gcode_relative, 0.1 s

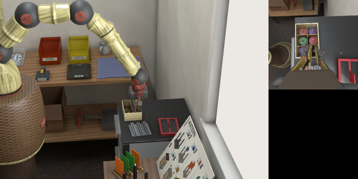R 639 236 54, -9 39 -92, 97 24 1, 12. Camera 864 -1671 1255, -11 86 -49, 99 12 0

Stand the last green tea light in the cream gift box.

G91 G1 X0.2 Y0.0 Z9.1 A0.0 B0.0 C0.0 S12.4
